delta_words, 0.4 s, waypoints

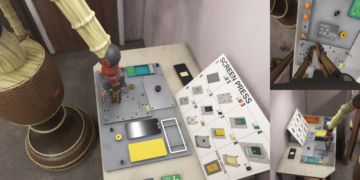R -80 738 468, 1 100 0, 90 0 44, 12. Base. Camera 779, 1 82 58, 100 -2 0

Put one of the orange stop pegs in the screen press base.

R down 2 away 1 tipaway 0 open 15 B500500500
